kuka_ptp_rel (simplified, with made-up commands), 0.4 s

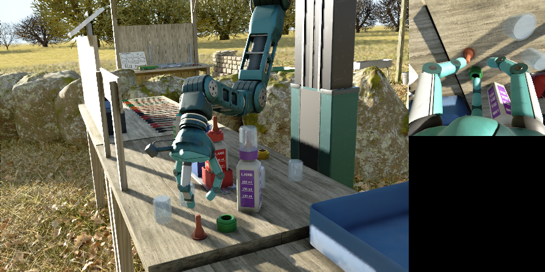R joints -37 27 84 9 -72 166, 476 320 890, -1 -1 -100, -63 -77 1, 47, tips 0 -32 152, 27 16 152, -28 16 152. Torso joints 719. Base. Camera 740 1091 1250, -34 -90 -26, -93 37 -5

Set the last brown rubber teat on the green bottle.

PTP_REL {A1 -1.19, A2 2.55, A3 -6.26, A4 0.81, A5 3.30, A6 -1.25}
GRIP(47.5)
